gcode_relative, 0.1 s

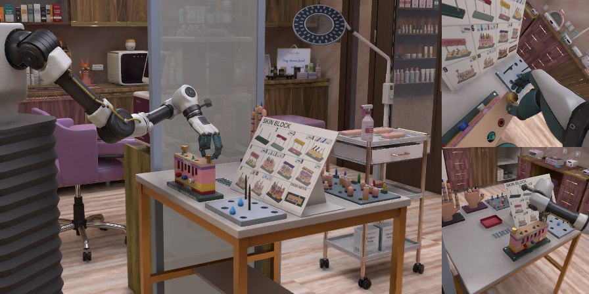R 440 -543 158, -1 1 -100, -30 -96 0, 36, tips 16 22 124, 24 73 125, 6 72 125, -10 42 60, -22 40 54. Base. Camera -1438 -1453 588, 89 41 -19, 42 -91 0

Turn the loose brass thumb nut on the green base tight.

G91 G1 X-0.2 Y-1.1 Z0.1 A0.0 B0.0 C10.3 S35.3
